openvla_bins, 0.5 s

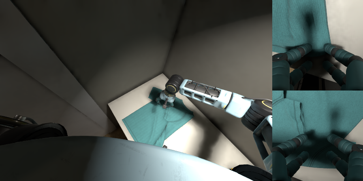R 181 78 695, 0 50 87, -92 -34 20, 34, tips 19 -25 131, 19 25 131, -19 25 131, -19 -25 131. L 94 393 583, -1 49 87, 83 49 -27, 19, tips 18 18 131, 19 -17 131, -19 -18 131, -19 17 131. Base. Camera 718, 0 -50 -87

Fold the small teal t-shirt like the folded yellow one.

128 128 128 128 128 128 78 128 128 128 128 128 128 128 128 128 128 128 128 128 128 128 128 128 128 0 128 116 124 128 143 122 128 143 122 128 113 122 128 128 128
